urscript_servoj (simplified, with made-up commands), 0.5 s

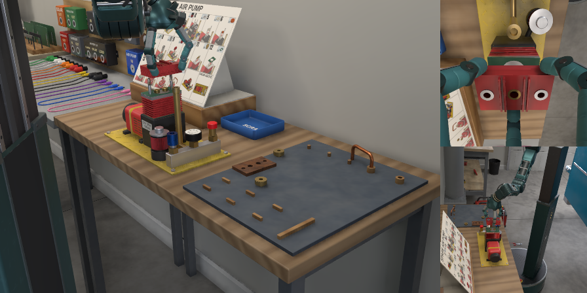R joints -98 43 71 -42 -108 -107, 78 518 212, 0 -1 -100, -99 -16 0, 71, tips 0 -43 153, 37 21 153, -39 22 153. Torso joints 787. Base. Camera 253 -648 468, -3 93 -38, 100 2 -3
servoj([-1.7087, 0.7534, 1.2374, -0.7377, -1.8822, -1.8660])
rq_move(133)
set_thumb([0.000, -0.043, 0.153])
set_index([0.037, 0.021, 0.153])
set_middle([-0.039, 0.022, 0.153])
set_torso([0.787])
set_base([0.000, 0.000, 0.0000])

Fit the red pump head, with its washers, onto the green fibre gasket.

servoj([-1.7185, 0.7723, 1.1884, -0.7299, -1.8601, -1.8321])
rq_move(158)
set_thumb([0.000, -0.041, 0.153])
set_index([0.034, 0.020, 0.153])
set_middle([-0.027, 0.016, 0.151])
set_base([0.000, 0.000, 0.0003])
